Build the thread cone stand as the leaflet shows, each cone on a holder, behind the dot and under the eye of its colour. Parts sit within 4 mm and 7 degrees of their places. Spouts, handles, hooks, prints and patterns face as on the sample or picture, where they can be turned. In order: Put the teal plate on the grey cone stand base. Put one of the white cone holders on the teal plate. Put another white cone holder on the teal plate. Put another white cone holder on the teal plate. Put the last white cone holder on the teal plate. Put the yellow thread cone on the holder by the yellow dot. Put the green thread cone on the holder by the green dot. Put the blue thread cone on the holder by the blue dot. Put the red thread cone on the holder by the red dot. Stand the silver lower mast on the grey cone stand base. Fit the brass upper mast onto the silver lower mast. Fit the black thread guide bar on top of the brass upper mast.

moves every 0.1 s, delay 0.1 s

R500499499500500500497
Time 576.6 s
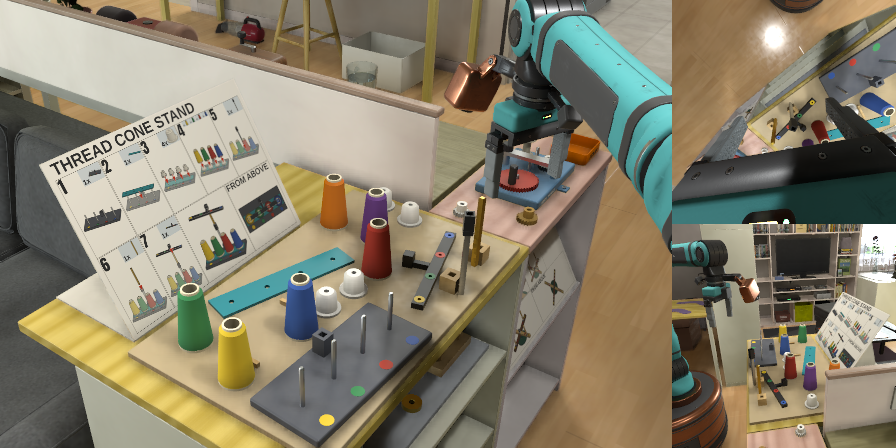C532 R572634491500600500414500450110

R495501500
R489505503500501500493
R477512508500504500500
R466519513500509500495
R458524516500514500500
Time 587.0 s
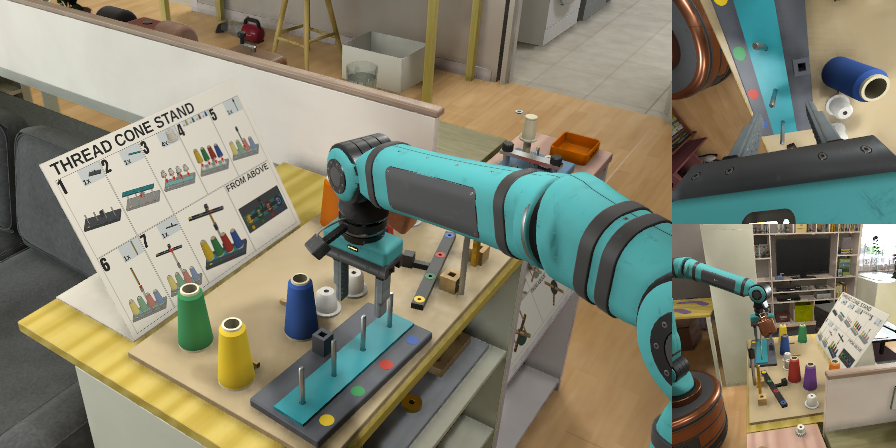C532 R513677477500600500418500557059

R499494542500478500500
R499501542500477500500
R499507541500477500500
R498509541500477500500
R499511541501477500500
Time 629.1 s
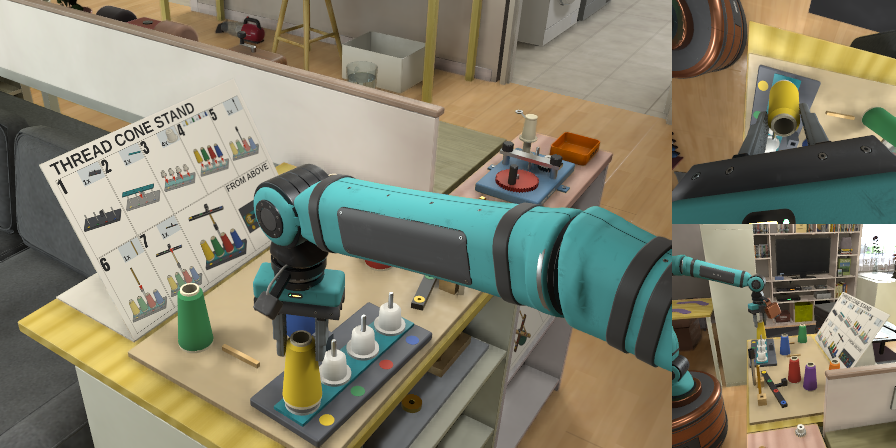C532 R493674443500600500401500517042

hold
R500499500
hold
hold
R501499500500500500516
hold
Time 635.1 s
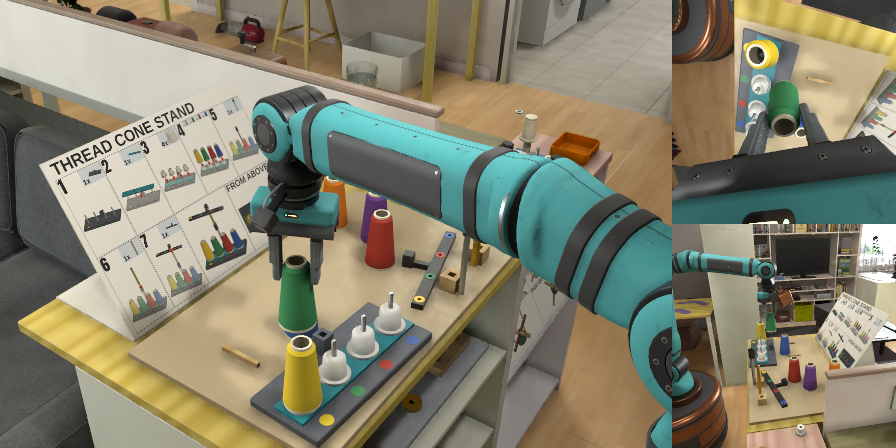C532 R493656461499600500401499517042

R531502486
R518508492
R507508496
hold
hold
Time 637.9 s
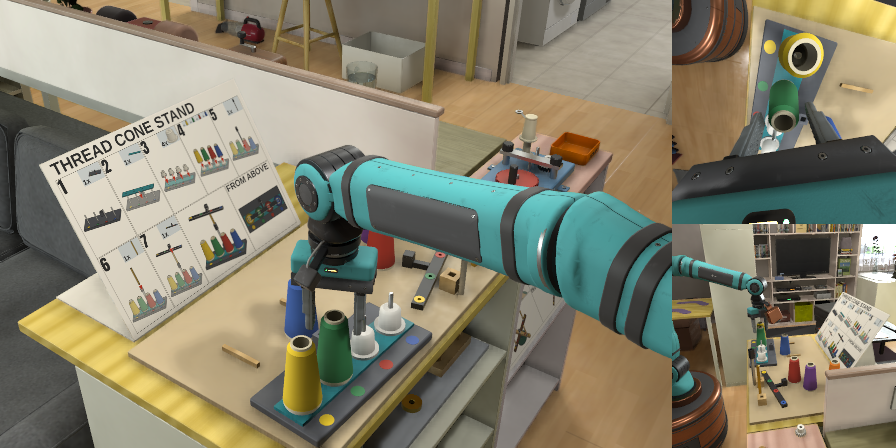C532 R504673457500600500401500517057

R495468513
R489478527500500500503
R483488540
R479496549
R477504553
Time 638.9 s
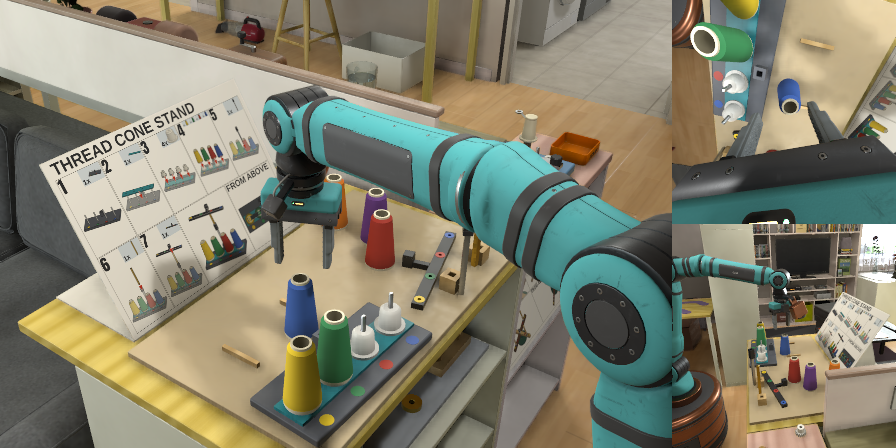C532 R491666486500600499401500517063

hold
R500502500
hold
hold
hold
R501504499
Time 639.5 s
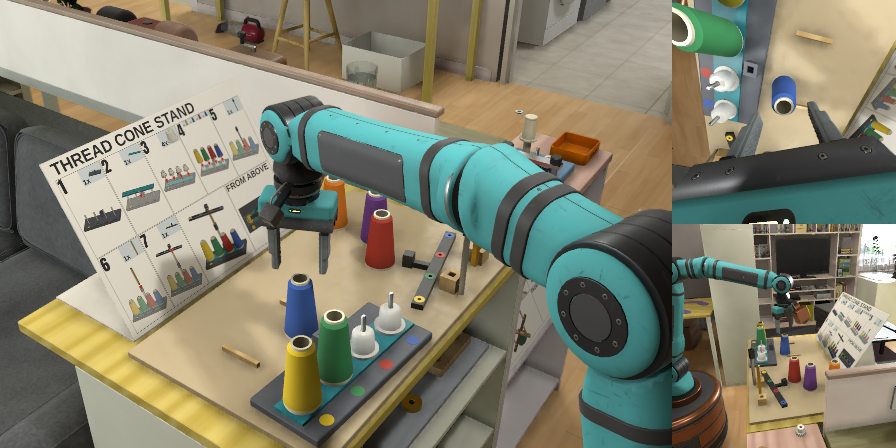C532 R490670488500600500401500517063

R501511499
R501521499
R500527500
R501527499
R500521499
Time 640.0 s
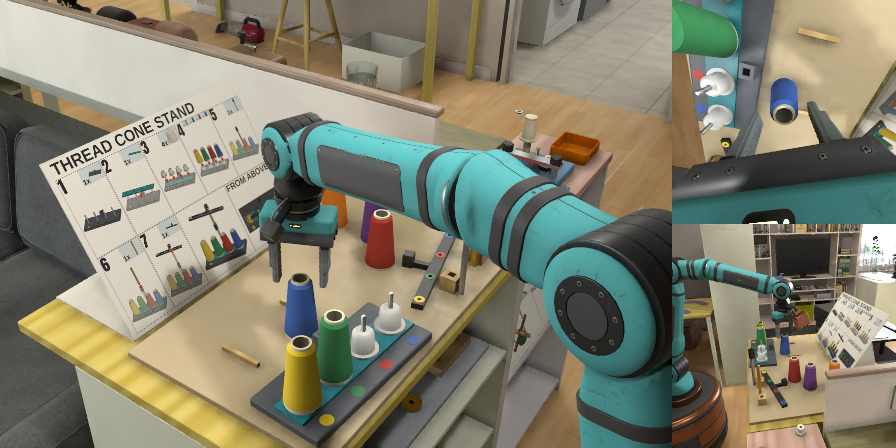C532 R490678488500600500401500517063

R501511499
hold
hold
R501499499500500500472
hold
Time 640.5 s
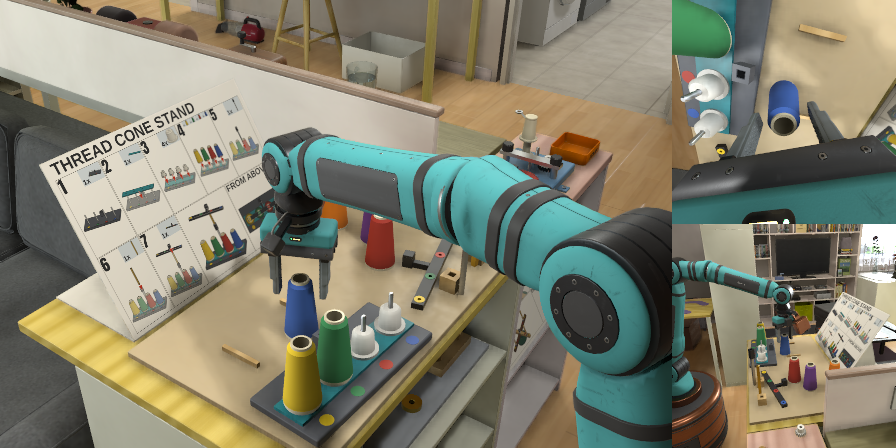C532 R490682488500600500401500517060

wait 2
R501498499
R501492499500500500492
R502484499
R507471499
R515461498
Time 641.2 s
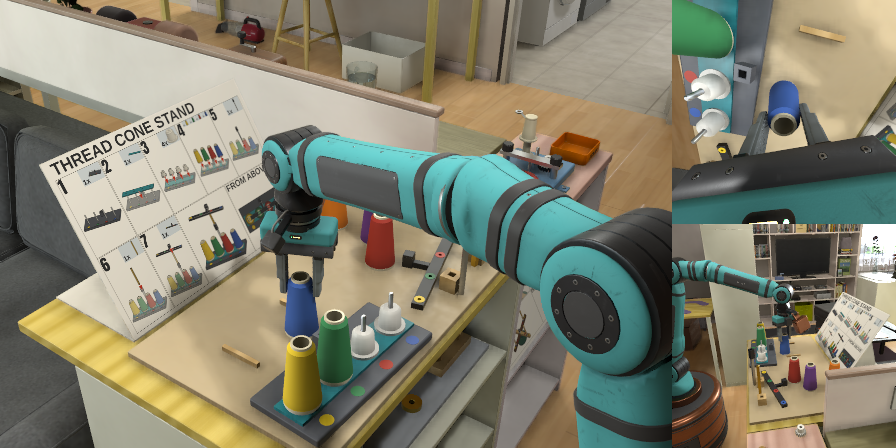C532 R490681488500600500401500517042

R527455497
R537456496
R545461496
R549466495
R551471495
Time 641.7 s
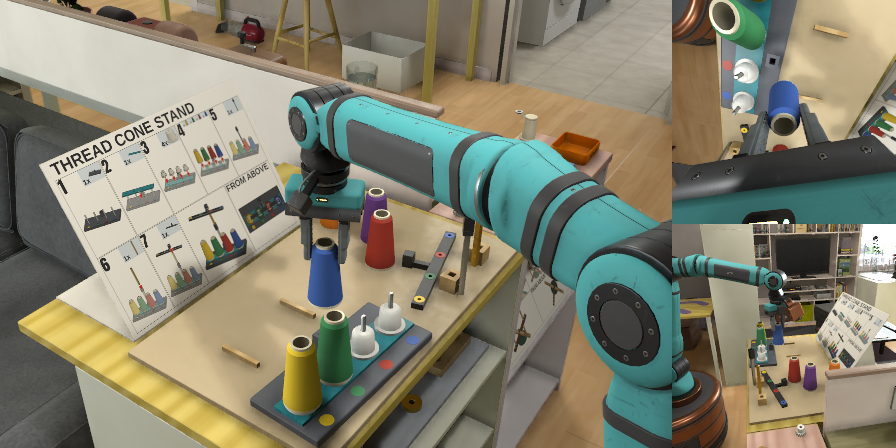C532 R502663487500600500401500517042

R551475495
R545484495
R536493496
R523503497
R513509498
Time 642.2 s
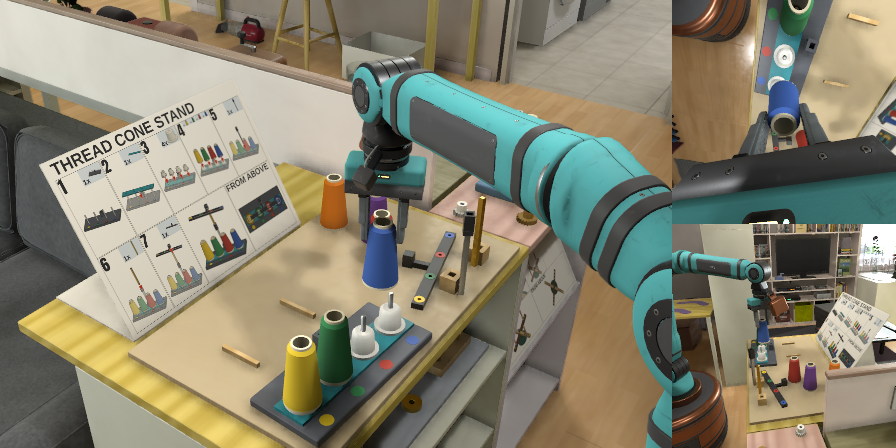C532 R523654485499600500401499517042

R505508498
hold
hold
hold
hold
hold
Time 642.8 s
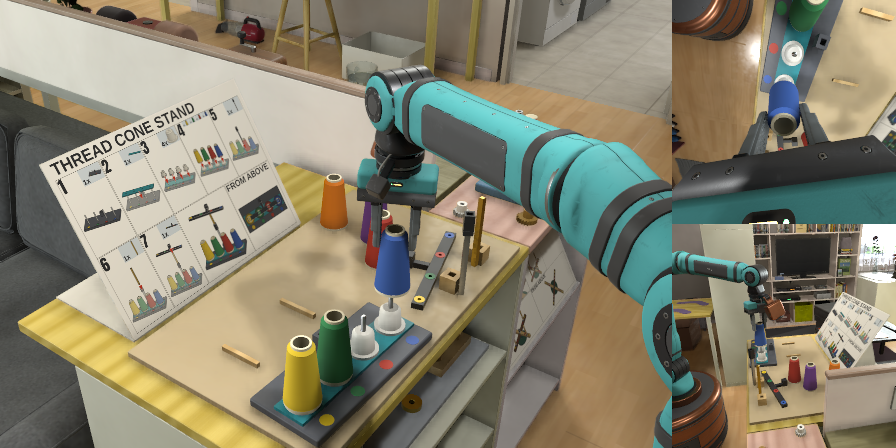C532 R526657485500600500401500517042

hold
R499499499
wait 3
R501505499
R501512500
R501523500
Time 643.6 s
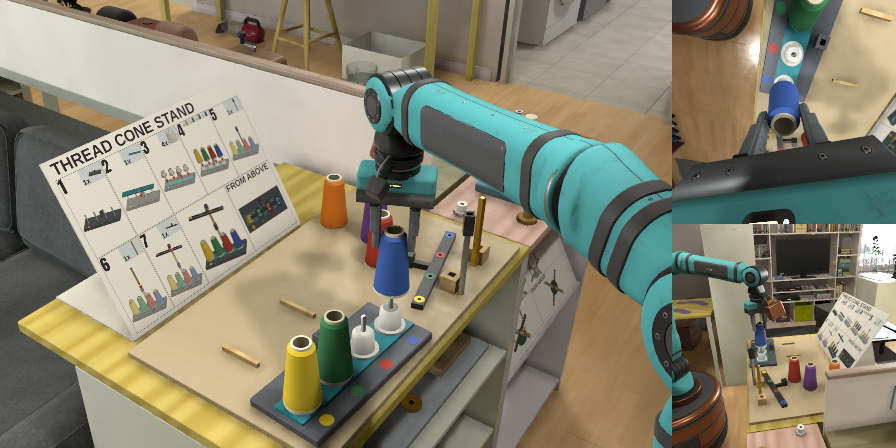C532 R526658485500600500401500517042

R500529500
R500534499
R500533499
R500526499
R500517499
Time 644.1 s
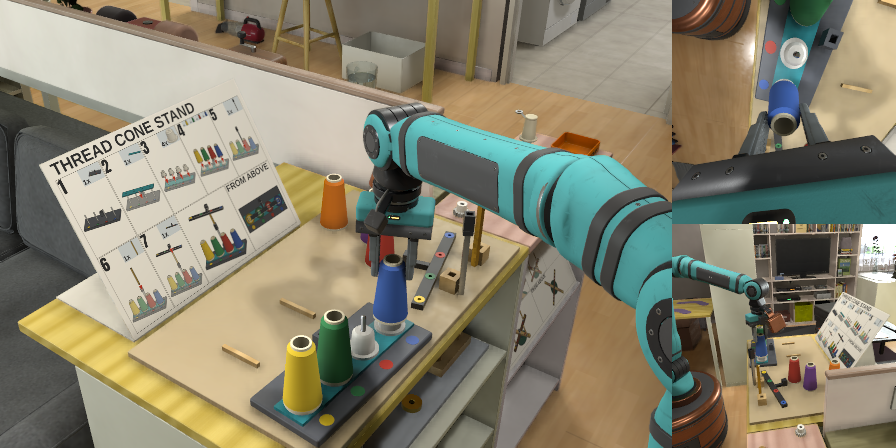C532 R526672485500600500401500517042

R500508499
hold
hold
hold
R500499499500500500516
hold
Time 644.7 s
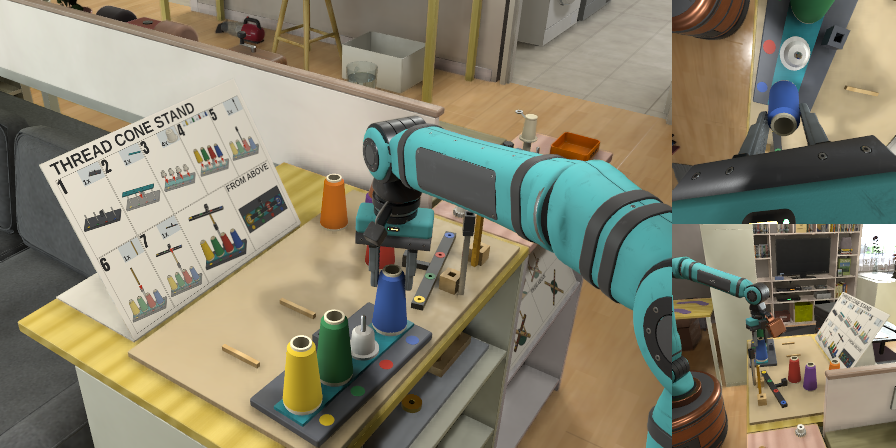C532 R526676485500600500401500517042

hold
hold
R501495499
R501487499
R501477500
R500467501
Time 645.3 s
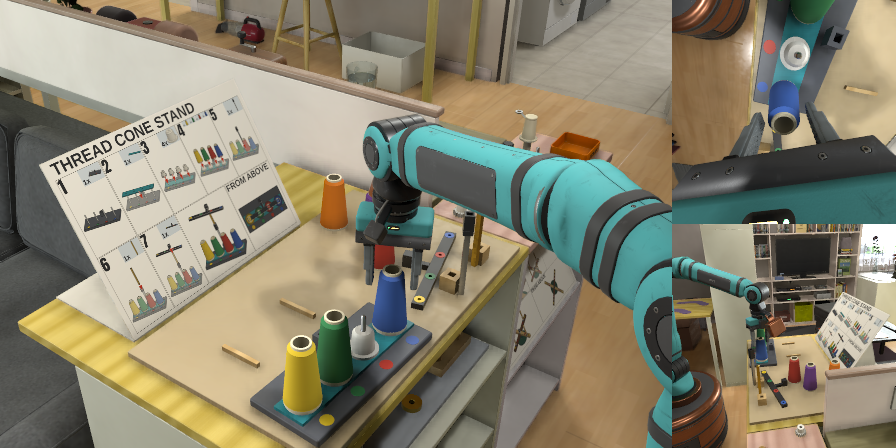C532 R526675485500600500401500517058

R500465508500499500503
R500469520
R500479537500498500500
R499488552500498500500
R499495560500497500504
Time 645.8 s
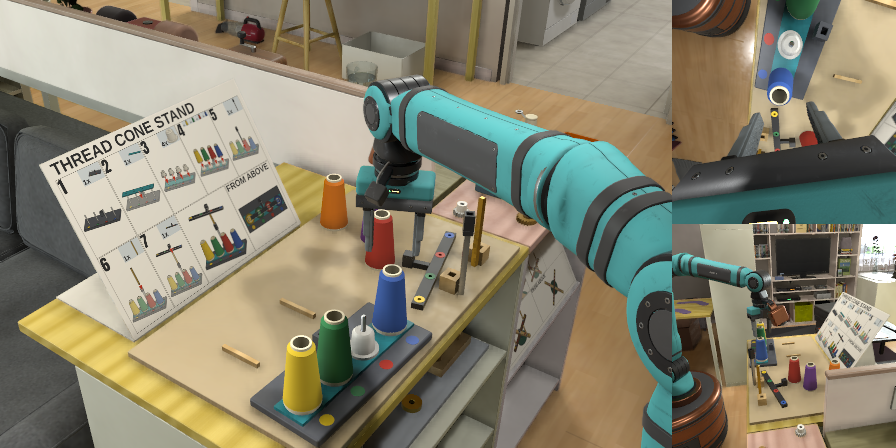C532 R525662491500600500401500516061

R499499563500497500500
R499503563501496500500
R499506563501497500500
R499510560501497500500
R499515555501497500500
